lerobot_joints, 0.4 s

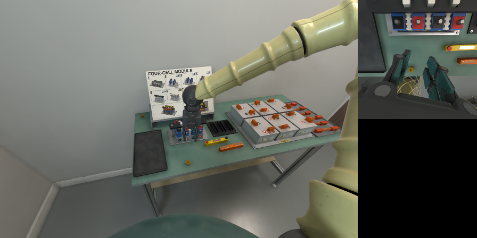R joints 140 33 36 128 -65 -53 80, 571 -143 129, 0 -1 -100, -23 -97 1, 41. Torso joints 620. Base. Camera 134 -14 627, 75 -12 -65, -16 -99 0
{"j1.pos": 139.8, "j2.pos": 32.6, "j3.pos": 36.3, "j4.pos": 127.6, "j5.pos": -64.7, "j6.pos": -52.7, "j7.pos": 79.9, "grip.pos": 36, "t1.pos": 619.7, "forward.pos": 0.0, "left.pos": 0.0, "turn_left.pos": 0.0}

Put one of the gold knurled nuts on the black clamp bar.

{"j1.pos": 136.8, "j2.pos": 34.0, "j3.pos": 39.9, "j4.pos": 134.5, "j5.pos": -72.0, "j6.pos": -52.7, "j7.pos": 57.0, "grip.pos": 36, "t1.pos": 620.0, "forward.pos": 0.0, "left.pos": 0.0, "turn_left.pos": 0.0}
